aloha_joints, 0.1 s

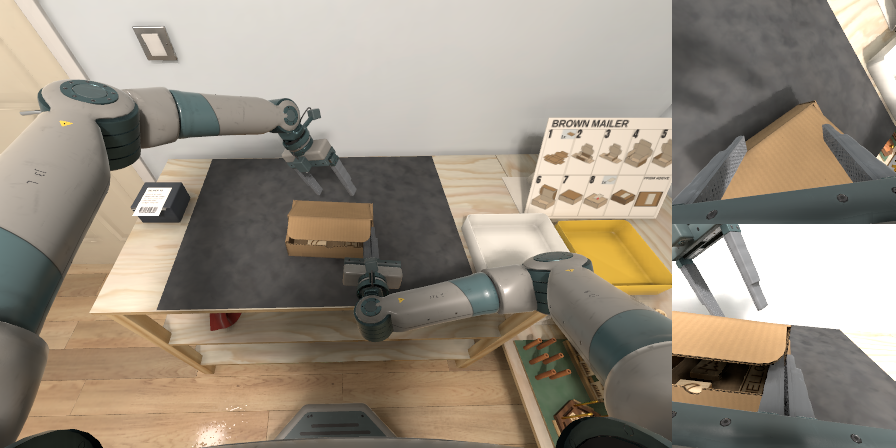R joints 48 27 -105 114 -34 -99 105, 590 -101 95, 97 -8 -22, -8 -100 -3, 2. L joints 88 16 -114 66 123 -49 9, 719 -9 128, -2 -46 -89, -44 -79 42, 110. Torso joints 803. Base. Head -1 52. Camera 132 -3 719, 62 -1 -79, -2 -100 0
[1.533, 0.273, -1.982, 1.151, 2.148, -0.853, 0.160, 0.86, 0.836, 0.472, -1.832, 1.997, -0.601, -1.734, 1.838, 0.01, 0.803, 0.000, 0.000, 0.000, -0.020, 0.902]

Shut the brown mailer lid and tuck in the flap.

[1.484, 0.270, -1.986, 1.150, 2.116, -0.808, 0.160, 0.86, 0.835, 0.472, -1.833, 1.995, -0.607, -1.732, 1.843, 0.00, 0.803, 0.000, 0.000, 0.000, -0.020, 0.901]
